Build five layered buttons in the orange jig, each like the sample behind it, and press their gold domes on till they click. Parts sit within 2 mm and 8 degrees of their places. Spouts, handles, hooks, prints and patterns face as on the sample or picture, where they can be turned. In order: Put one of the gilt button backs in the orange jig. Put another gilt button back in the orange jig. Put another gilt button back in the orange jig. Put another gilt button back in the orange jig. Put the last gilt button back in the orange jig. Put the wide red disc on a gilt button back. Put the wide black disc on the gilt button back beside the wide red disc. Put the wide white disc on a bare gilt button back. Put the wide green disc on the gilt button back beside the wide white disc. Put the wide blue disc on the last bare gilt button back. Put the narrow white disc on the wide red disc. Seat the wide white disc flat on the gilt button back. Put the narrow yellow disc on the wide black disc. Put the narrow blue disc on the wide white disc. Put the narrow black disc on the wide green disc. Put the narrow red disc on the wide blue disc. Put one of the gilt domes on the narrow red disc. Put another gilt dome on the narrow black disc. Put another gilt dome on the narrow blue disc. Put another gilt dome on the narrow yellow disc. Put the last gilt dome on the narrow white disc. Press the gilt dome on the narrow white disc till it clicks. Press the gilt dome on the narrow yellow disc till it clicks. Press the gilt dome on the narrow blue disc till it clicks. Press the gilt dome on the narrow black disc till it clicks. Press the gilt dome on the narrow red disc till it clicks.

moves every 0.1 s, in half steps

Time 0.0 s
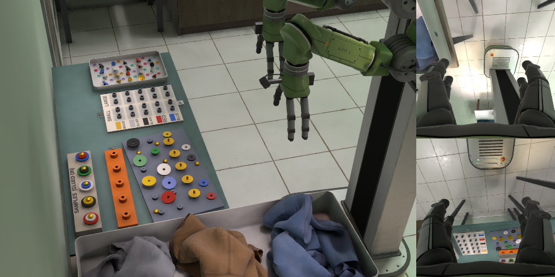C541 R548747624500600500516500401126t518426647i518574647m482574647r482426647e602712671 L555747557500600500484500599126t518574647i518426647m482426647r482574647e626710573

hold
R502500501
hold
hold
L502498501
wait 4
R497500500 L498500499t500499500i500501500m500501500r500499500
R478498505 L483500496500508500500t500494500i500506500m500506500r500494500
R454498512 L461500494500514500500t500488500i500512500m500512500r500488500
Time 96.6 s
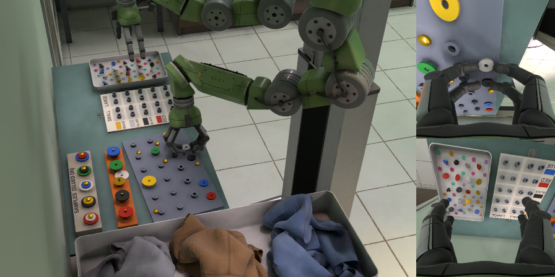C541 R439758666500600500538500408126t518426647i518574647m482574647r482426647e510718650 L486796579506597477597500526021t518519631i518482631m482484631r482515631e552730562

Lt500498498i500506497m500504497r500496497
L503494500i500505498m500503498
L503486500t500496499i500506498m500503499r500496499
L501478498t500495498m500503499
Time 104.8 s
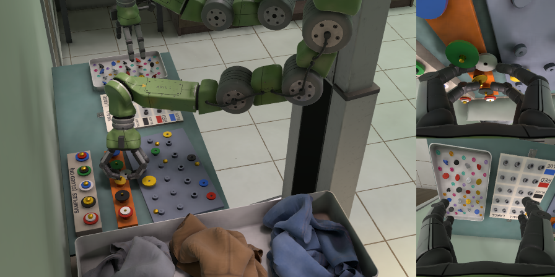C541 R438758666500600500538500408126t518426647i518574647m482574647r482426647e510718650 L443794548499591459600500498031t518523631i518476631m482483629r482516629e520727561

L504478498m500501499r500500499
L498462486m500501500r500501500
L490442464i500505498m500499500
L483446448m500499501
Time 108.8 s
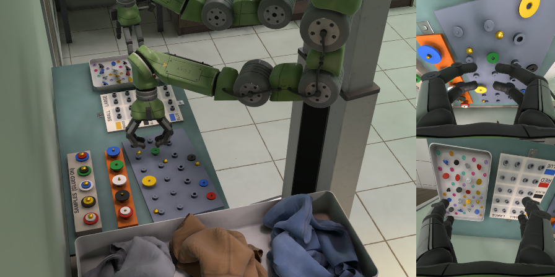C541 R438758666500600500538500408126t518426647i518574647m482574647r482426647e510718650 L461786576503597475599501516028t518522631i518478631m482478630r482522630e532725566

L550508584503488500500
L545508575503488500500
L535506559501490498500
L526506538501492498500
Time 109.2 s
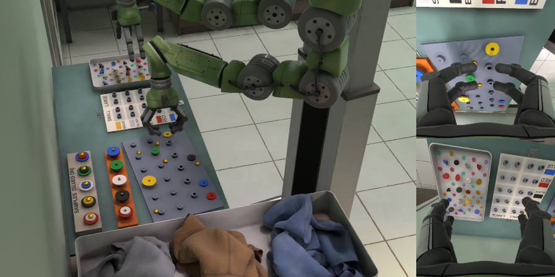C541 R439758666500600500538500408126t518426647i518574647m482574647r482426647e510718650 L470788592505597476597501524028t518522631i518478631m482478630r482522630e536724571

L513502518
L506500505
hold
hold
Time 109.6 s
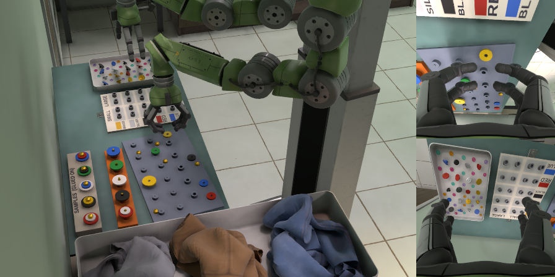C541 R438758666500600500538500408126t518426647i518574647m482574647r482426647e510718650 L472788594506597477597500526028t518522631i518478631m482478630r482522630e536724572

hold
L502514501488494496500
L502528501476488491500
L502532501479490494500
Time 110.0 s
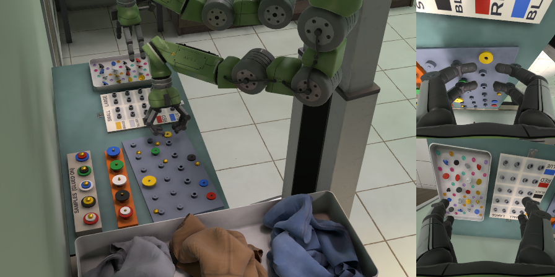C541 R439758666500600500538500408126t518426647i518574647m482574647r482426647e510718650 L472791594510595469596499530028t518522631i518478631m482478630r482522630e532722575

L503526500
L503518497
L504510498
L504504498
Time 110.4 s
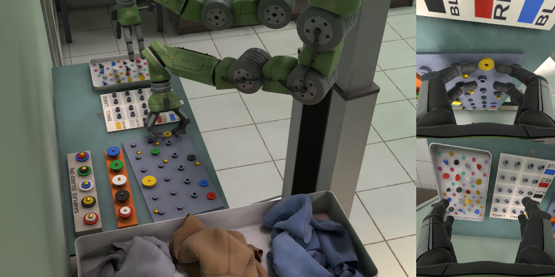C541 R439758666500600500538500408126t518426647i518574647m482574647r482426647e511718650 L472796594511593466595500531028t518522631i518478631m482478630r482522630e530723577

hold
hold
Lt500497500i500503500m500503500r500497500
Lt500494500i500505500m500505500r500495500
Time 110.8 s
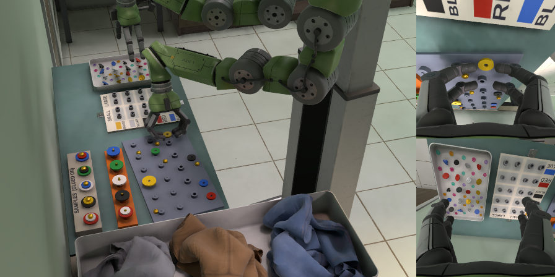C541 R438758666500600500538500408126t518426647i518574647m482574647r482426647e510718650 L472796594511593466595500531027t518522631i518479631m482478630r482521630e530723577

L501500498
Li500505500m500505500r500495500
Lt500502500i500500499m500505500r500495500
Lt500500499i500503499m500501499r500499499
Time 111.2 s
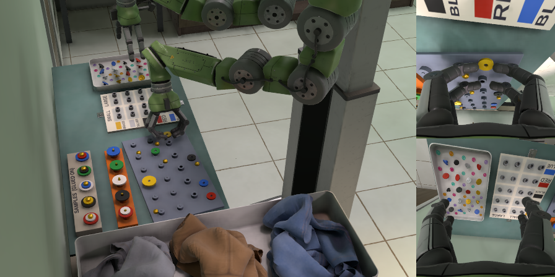C541 R439758666500600500538500408126t518426647i518574647m482574647r482426647e510718650 L472796594511593466595500531022t518519631i518481631m482485630r482515630e530723577

Lt500498498i500506497m500503498r500497498
hold
Lt500496499i500506498m500504499r500496499
L503494500
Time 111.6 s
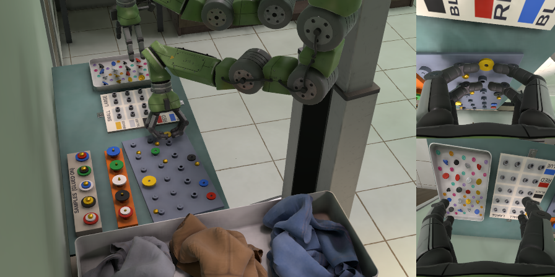C541 R438758666500600500538500408126t518426647i518574647m482574647r482426647e510718650 L472796594511593466595500531020t518518630i518482630m482488629r482512629e530723577

L503488500
L503478500t500495498i500507497m500502499r500498499
L501472496t500494498i500508498
L493470477t500496499i500505499m500500501r500500501
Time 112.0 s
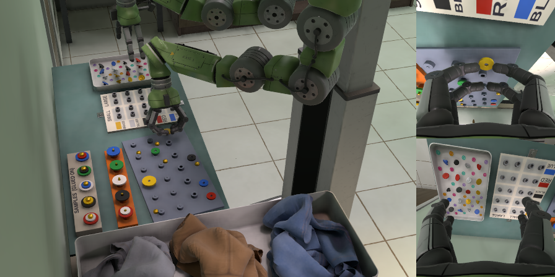C541 R438758666500600500538500408126t518426647i518574647m482574647r482426647e510718650 L472792594511593466595500531019t518518631i518483631m482490628r482510628e531722577

L485472452t500496498i500506498r500501501
L475474426
L469478408
Re499498502 L466482398e492510462
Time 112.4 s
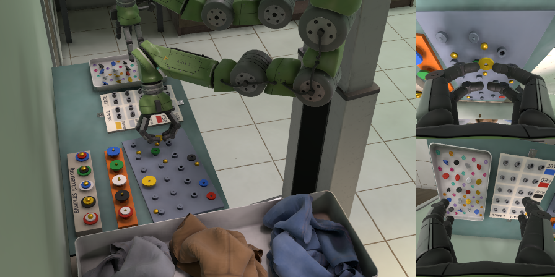C541 R438758666500600500538500408126t518426647i518574647m482574647r482426647e510718650 L467787580511593466595500531019t518518631i518483631m482489629r482510629e530721571

L466484398
L465486397t500496498i500507497r500499500
L465488400
L465492400m500501499r500499499
